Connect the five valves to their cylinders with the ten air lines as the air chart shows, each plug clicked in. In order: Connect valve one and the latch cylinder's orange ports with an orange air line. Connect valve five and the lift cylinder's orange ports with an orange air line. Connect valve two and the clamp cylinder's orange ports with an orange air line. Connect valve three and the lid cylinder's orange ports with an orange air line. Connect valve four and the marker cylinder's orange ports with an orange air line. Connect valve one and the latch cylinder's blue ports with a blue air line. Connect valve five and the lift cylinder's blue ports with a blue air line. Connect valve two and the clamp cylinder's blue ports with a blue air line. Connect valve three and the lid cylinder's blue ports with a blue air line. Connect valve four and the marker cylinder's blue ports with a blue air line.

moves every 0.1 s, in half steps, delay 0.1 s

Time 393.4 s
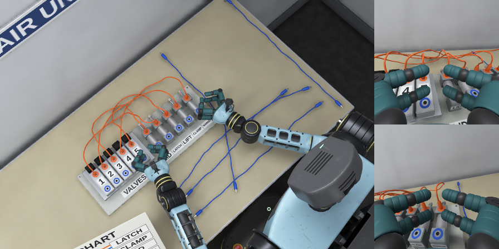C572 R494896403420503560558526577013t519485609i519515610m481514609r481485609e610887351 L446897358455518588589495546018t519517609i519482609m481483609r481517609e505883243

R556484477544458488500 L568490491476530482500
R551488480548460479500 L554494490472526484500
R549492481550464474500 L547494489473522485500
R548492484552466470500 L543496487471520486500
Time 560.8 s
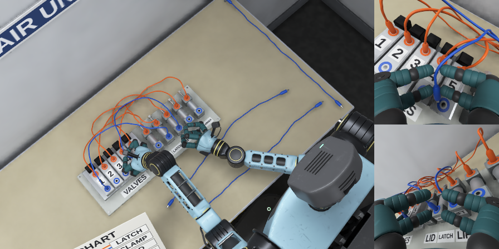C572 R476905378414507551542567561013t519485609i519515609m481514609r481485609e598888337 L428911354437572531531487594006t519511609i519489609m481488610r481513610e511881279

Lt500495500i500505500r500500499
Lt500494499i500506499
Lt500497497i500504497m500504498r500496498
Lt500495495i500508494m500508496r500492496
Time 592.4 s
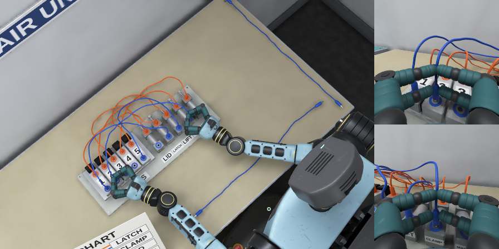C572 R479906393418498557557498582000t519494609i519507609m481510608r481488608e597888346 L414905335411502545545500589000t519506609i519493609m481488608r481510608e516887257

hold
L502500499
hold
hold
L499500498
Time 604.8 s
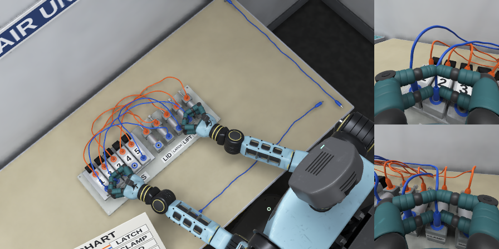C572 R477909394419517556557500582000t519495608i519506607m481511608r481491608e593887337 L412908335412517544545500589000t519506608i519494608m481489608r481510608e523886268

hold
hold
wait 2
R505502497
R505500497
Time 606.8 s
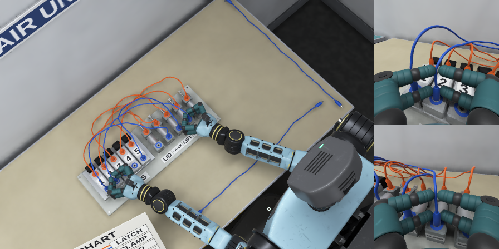C572 R477908394419517556557500582006t519488608i519511608m481513609r481487609e593887337 L412908335412518544545500589006t519512608i519490608m481487609r481513609e523887268

Rt500498501 Lt500502500i500495500
Rr500500501 Li500499500
Rt500501500m500499500r500501500 Li500501500m500501500
Rm500499500 L503498498i500502500m500501500r500499500
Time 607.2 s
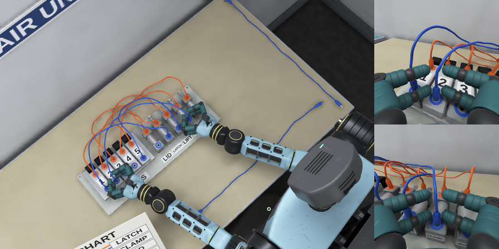C572 R477909394419517556557500582014t519485609i519515609m481515609r481485609e593887337 L412908335412518544545500589015t519515609i519484609m481485609r481515609e523887268

R507498496 L507496496
R512496493 L513496495
R523492484 L524492489
R536486475 L539488480e533504477
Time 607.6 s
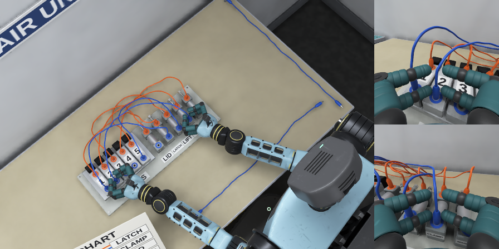C572 R478908393419517556557500582013t519485609i519515609m481514609r481486609e594887337 L413908335412518544545500589013t519515609i519485609m481486609r481514609e524887267

R545480470 L550482474
R550478467 L554482474
R553474476502496503500 L553482484502506503500
R561468493503488512500 L549482504503518510500
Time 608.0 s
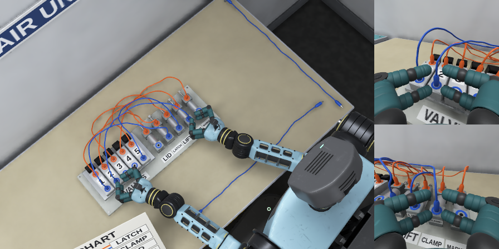C572 R485906388419518556557500582013t519485609i519515609m481514609r481486609e601888335 L421905331412518544545500589013t519515609i519486609m481486609r481514609e529888262

R568460507505480518500 L553482525506532515500
R578452515510470522500 L569482539509546520500
R581448513514462520500 L588486544511556519500r500501500
R579452510518456515500 L605490546513562518500
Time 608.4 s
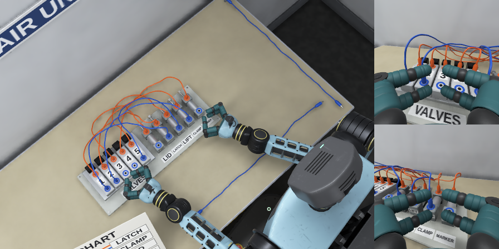C572 R496899389412509547547502588013t519485609i519515609m481514609r481486609e615887337 L430903335420509560560502580013t519515609i519486609m481486609r481514609e532888254

R575460510523454508500 L616494542512564516500
R569474511524454502500 L627500536511566512500e479490427
R567486519527456494500 L632504528510568510500
R565496525528458489500e560460576 L636506521508568507500
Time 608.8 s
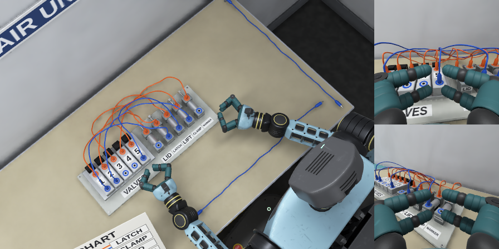C572 R507894390404501526526494596013t519485609i519515609m481514609r481486609e630883347 L447901342441500581581503558013t519515609i519486609m481486609r481515609e530887242

R565504532529460483500e556456581 L639508513508568507500
R567508540528460481500e548452579 L642512506507568505500
R570510545529462479500e544446576 L638514504506570506500
R573510550530464476500 L634516504504570507500
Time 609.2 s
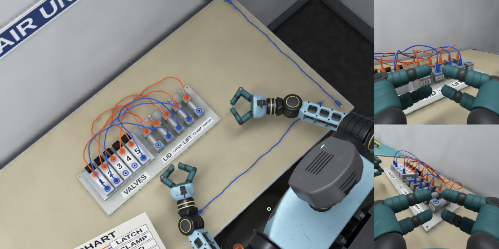C572 R519894395400508502500476597013t519485609i519515609m481514609r481486609e640876359 L473903346479494598598505521013t519515609i519486609m481486609r481515609e526885232

R578508555531468473500 L621516506499568510500
R580506558530470471500 L608518512494568513500
R585502560530472469500 L592518516486564520500
R589500562530472469500 L578518520480562525500
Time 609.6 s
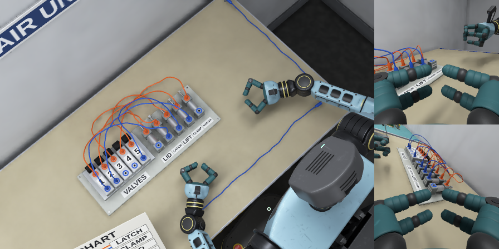C572 R532896403404524486478462590013t519485609i519515609m481514609r481486609e647866370 L494905348517494598598511484013t519515609i519486609m481486609r481515609e518883229

R593496562531474466500e531424549 L562516520476556530500
R598492562531476466500e530422540 L547514517469552534500
R602492557533478465500 L532510512466546538500e385458525
R606492552532480463500 L521506504465540543500e389450524
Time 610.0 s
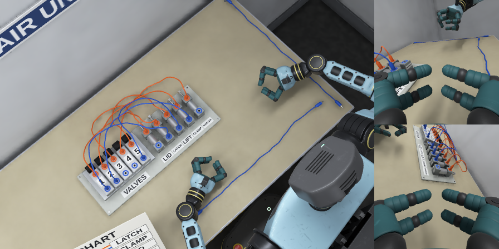C572 R547896413413544479458453578013t519485609i519515609m481514609r481486609e652854377 L505908351545512588586521453013t519515609i519486609m481486609r481515609e503880232

R611496545534482462500 L511504496463534549500
R617500534533484460500e528478472 L505502488463528551500
R621508523530488460500e524510449 L499500482464524553500
R626518511526494457500e520532431 L497500474464520553500
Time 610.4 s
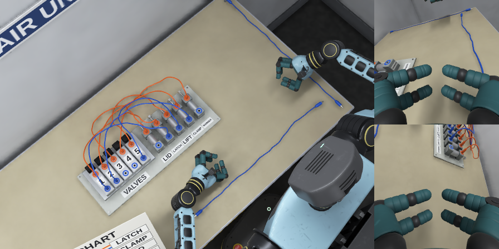C572 R565896420426564480440451563013t519485609i519515609m481514609r481486609e657846377 L508910351554542573568530433013t519515609i519486609m481486609r481515609e487872235

R628532498521500456500e514544420 L494500466464516553500
R625542486515506454500e507548415 L493502460465510555500
R619548473510512453500e501548417 L494508453462506554500
R612554466504516451500e497540423 L498514444458500552500
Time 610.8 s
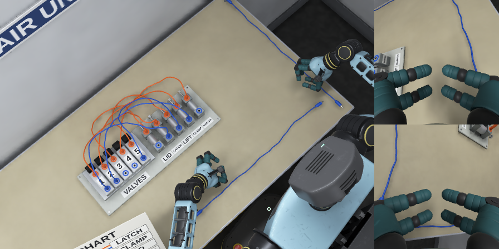C572 R586902420443581488430459558013t519485609i519515609m481514609r481486609e660852365 L507911345542570557552533421013t519515609i519486609m481486609r481515609e478864237

R602556465499520450500e497530435 L499524438452494546500
R592556468497522451500e493526448 L502532435448486539500
R582558474497524451500e492520463 L504540435446478531500
R574560480499524450500e496510477 L511544438445472525500
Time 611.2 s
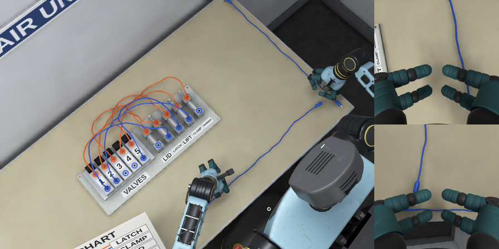C572 R602911415465594493428478565013t519485609i519515609m481514609r481486609e660858353 L507916335520591537547524415013t519515609i519486609m481486609r481515609e476863240

R565558488501524453500e501500490 L514542444446470519500
R557556490503522457500 L516538452449472516500
R547548494505516465500 L514528460459476512500
R534536494506512474500 L514518471468484509500
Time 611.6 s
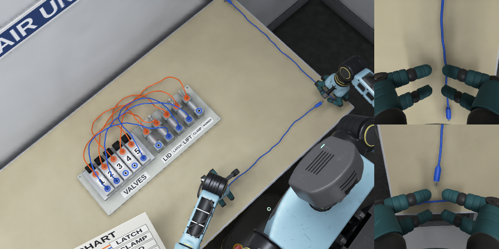C572 R613921413489599496433495574013t519485609i519515609m481514609r481486609e659859350 L508923326506599512559506420013t519515609i519486609m481486609r481515609e477866246

R520522495504506484500 L508510482481490506500
hold
R505504497
hold
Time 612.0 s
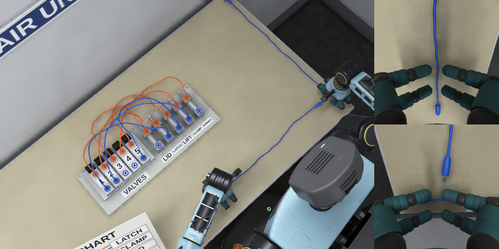C572 R617924413498600499436500576013t519485609i519515609m481514609r481486609e660858350 L509924323502600501564500423013t519515609i519486609m481486609r481515609e479869251

R501500497
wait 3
L500500496
R498498497
hold
hold
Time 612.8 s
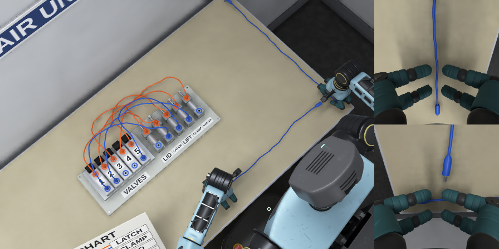C572 R617925412498600499436500576013t519485609i519515609m481514609r481486609e660858350 L509925322502600501564500423013t519515609i519486609m481486609r481515609e479869251

hold
B500501500
B502510502
B505524505
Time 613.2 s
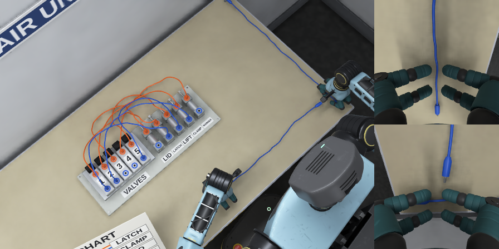C572 R617925412498600499436500576013t519485609i519515609m481514609r481486609e660858350 L509925322501600501564500423013t519515609i519486609m481486609r481515609e479869251

R494496494 B507536508
L490502490 B507538508
B505530506
B503515503
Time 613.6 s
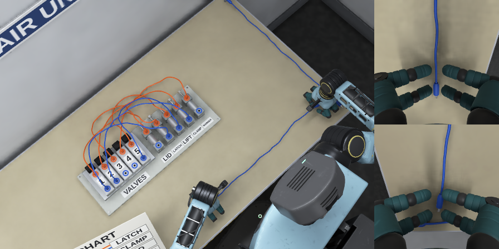C572 R601924403499600499434500575013t519485609i519515609m481514609r481486609e648858343 L496925310502600501566500425013t519515609i519486609m481486609r481515609e470868240

hold
hold
hold
hold
